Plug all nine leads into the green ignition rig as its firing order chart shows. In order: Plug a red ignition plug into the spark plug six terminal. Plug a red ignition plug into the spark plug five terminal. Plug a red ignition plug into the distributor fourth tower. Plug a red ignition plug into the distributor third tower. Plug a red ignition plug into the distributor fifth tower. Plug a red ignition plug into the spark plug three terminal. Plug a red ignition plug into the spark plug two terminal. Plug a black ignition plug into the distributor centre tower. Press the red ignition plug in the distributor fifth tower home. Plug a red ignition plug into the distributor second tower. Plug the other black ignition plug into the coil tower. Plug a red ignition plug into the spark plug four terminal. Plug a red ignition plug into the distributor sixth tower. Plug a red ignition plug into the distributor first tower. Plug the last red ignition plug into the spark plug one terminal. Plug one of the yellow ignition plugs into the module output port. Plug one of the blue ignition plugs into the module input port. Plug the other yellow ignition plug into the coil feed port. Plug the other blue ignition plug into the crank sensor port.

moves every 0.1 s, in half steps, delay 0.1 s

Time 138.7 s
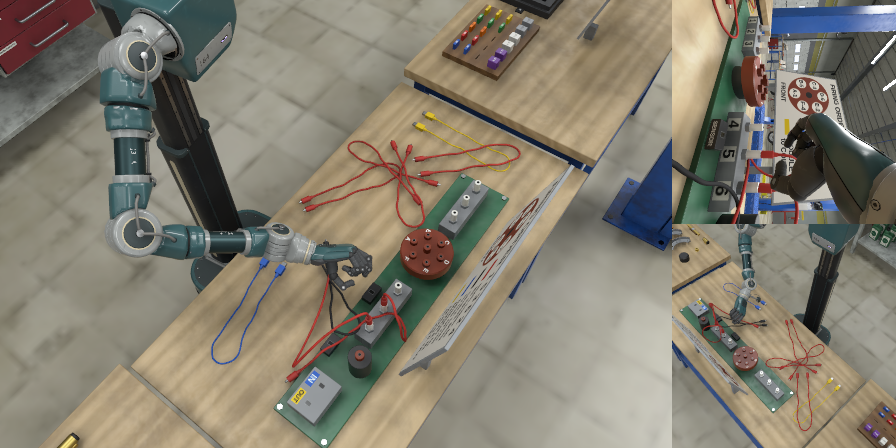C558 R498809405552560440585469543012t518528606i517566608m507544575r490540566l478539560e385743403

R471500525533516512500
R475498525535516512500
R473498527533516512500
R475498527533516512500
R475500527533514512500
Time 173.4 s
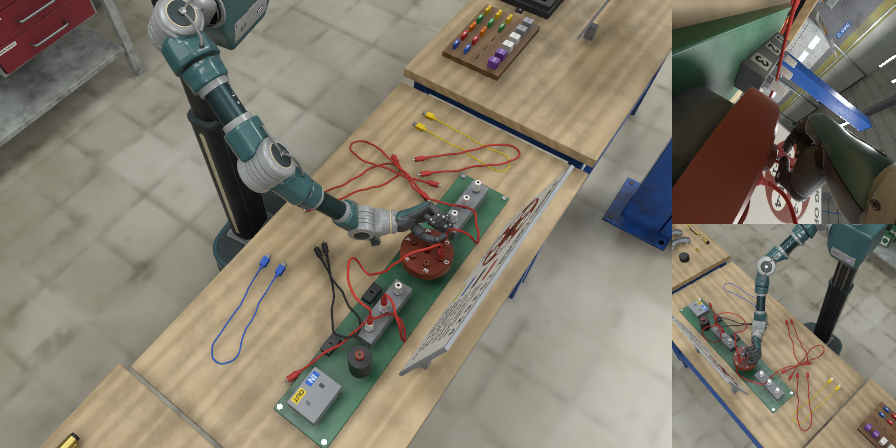C558 R555810435579503439561490578000t516536606i519554608m507545562r490544555l478542551e450745444

R500506504
hold
Rt503510495i502490494
Rt503512494i502488493
Rt503514492i502487491
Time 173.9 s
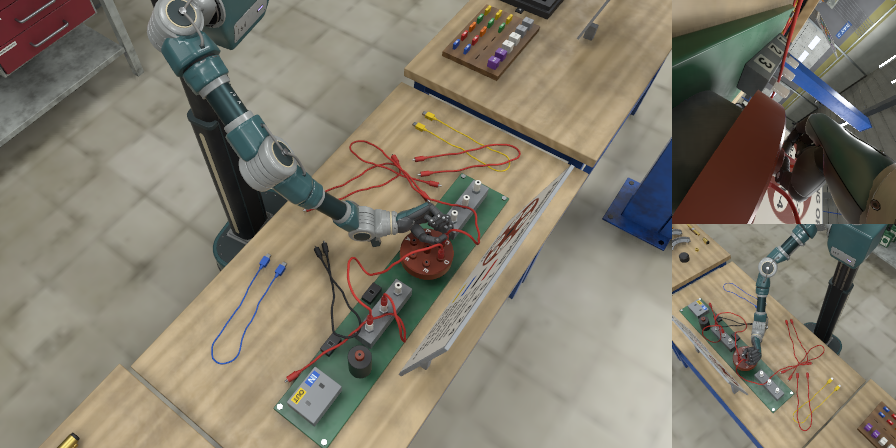C558 R555811435579503439561490578000t516536606i519554609m507545562r490544555l478542551e450745445

R496502502t504517491i503484489
R490506504502500498500t504518489i502483487
R484508505504500496500t504519488i503482487
R484514505504500496500
R488518503504500498500
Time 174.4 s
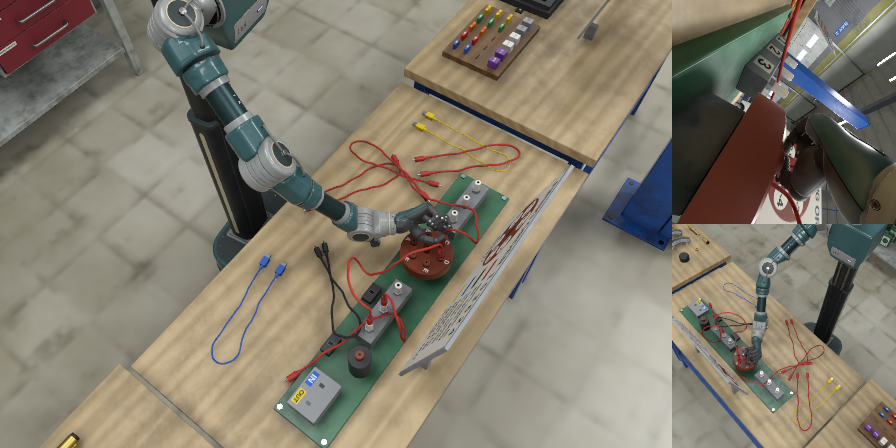C558 R554812436579502439561488578000t516537606i519554608m507545562r490544555l478542551e449746445

R492522504
R492524504502500500500
R492522502
hold
hold
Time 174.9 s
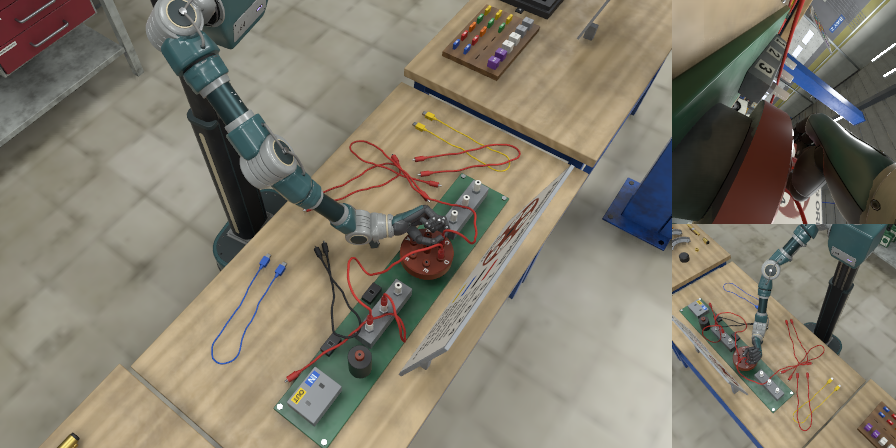C558 R553814436579502439561484578000t514537606i519554609m507545562r490544555l478542551e450749449

R496508502498500504500
R498500502494500506500
R498496504
R498492504496500502500
hold
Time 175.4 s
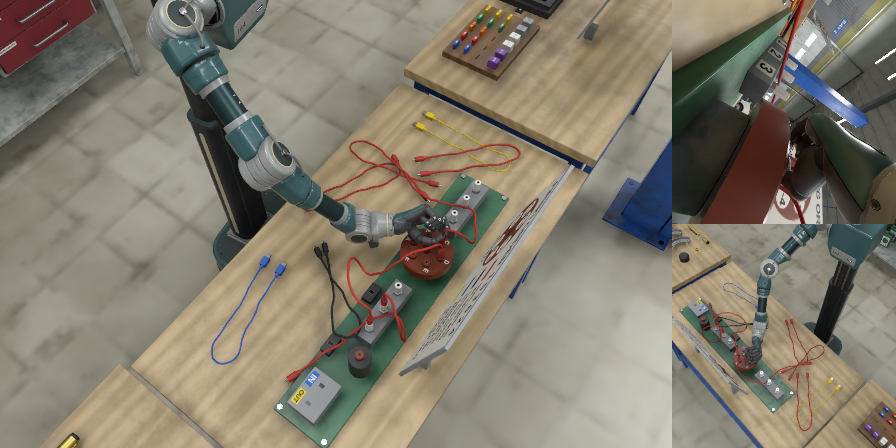C558 R553813436579503439561487578000t515537606i519554608m507545562r490544555l478542551e449748446

hold
R498494502498500500500
hold
Rt504518489r499500500
R498496502t503512493i502489491m500499503r500499502l500499501
R498498502t502501498i500502497m500499506r500498506l501499503
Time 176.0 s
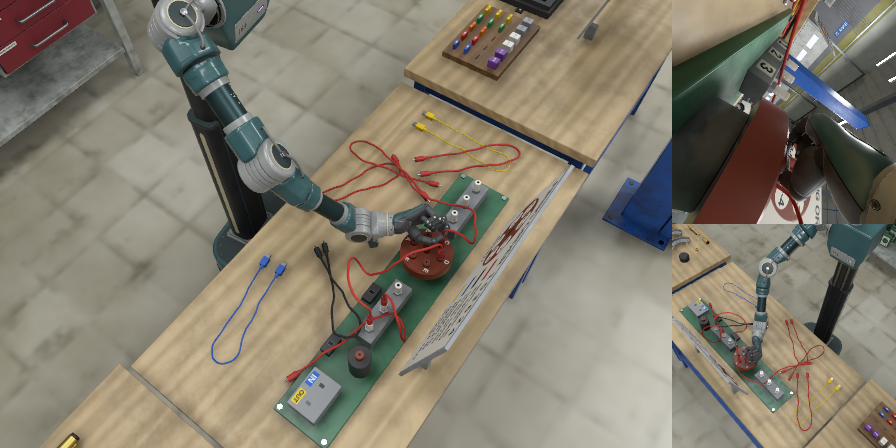C558 R553813436579502439561488578000t516537606i519554608m507545563r490543556l478541551e449747445

Rt501493500i498511499m499499509r500499506l501498507
Rt500491501i498512500m499500506r500499504l500499505
R494496506t500491502i498510501m500500506r500500502
R488492507t500496501i499504500m500499503r500500502l500500502
R480484511m500500502r500500502
